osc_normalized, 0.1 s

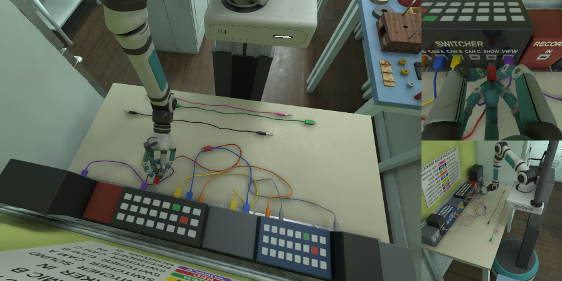R 580 -212 68, 82 1 -58, -46 -59 -66, 22, tips 0 -28 146, 27 -9 147, 5 7 145, 12 -17 93, -7 -3 145. Base. Camera 707 59 735, -39 -15 -91, -22 97 -7

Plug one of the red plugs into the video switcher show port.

[0.012, -0.001, -0.007, 0.000, 0.000, 0.000, 0.77, 0.000, 0.000, 0.000, 0.000, 0.000, 0.000, 0.000, 0.000, 0.000, 0.000, 0.000, 0.000, 0.000, 0.000, 0.000, 0.000, 0.000, 0.000]
